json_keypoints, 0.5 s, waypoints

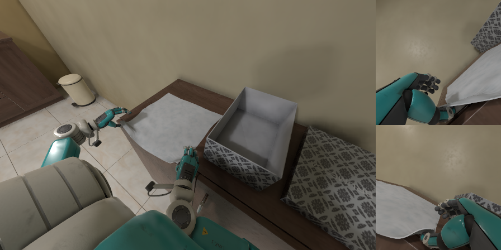R 247 166 32, 50 57 -65, 80 0 60, 39, tips 10 7 82, 14 55 83, 3 57 83, -8 56 80, -18 55 72. L 242 426 36, 71 -26 -65, -67 0 -74, 40, tips 10 -9 82, 14 -62 83, 3 -56 83, -8 -57 80, -19 -58 72. Head 36 49. Camera 112 48 379, 54 38 -75, 58 -81 0
{"right": {"points": [187.7, 97.5, 110.0, 223.7, 166.2, 13.9, 270.7, 166.2, 49.5], "thumb": [9.6, 7.4, 82.2], "index": [13.9, 55.5, 82.9], "middle": [2.9, 57.0, 82.9], "ring": [-8.0, 56.4, 80.0], "little": [-18.0, 54.7, 72.2]}, "left": {"points": [156.5, 458.1, 113.9, 221.7, 426.4, 13.7, 262.3, 426.3, 58.2], "thumb": [10.0, -9.0, 82.1], "index": [13.8, -62.2, 82.6], "middle": [2.5, -56.1, 82.7], "ring": [-7.9, -56.6, 80.1], "little": [-18.7, -58.0, 71.8]}, "head": [0.621, 0.849]}

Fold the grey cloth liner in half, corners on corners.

{"right": {"points": [183.6, 97.5, 106.8, 226.0, 166.2, 15.5, 260.2, 166.2, 41.4], "thumb": [9.6, 14.8, 82.2], "index": [13.9, 45.5, 82.9], "middle": [3.0, 47.5, 83.0], "ring": [-8.0, 46.8, 80.1], "little": [-18.0, 47.2, 72.3]}, "left": {"points": [152.1, 457.4, 108.4, 223.9, 426.9, 14.6, 253.3, 426.8, 47.5], "thumb": [10.0, -15.9, 82.1], "index": [13.8, -51.2, 82.5], "middle": [2.6, -46.5, 82.7], "ring": [-7.9, -47.0, 80.2], "little": [-18.1, -45.0, 71.9]}}
